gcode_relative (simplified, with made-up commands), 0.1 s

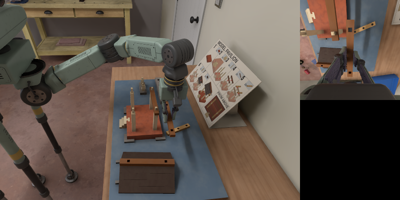R 754 -203 188, 1 0 -100, 100 -4 1, 17. Base. Camera 614 -676 670, 11 76 -65, 99 -11 3

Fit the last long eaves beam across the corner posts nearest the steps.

G91 G1 X-14.9 Y13.9 Z10.9 A0.0 B0.1 C0.3 S0.0
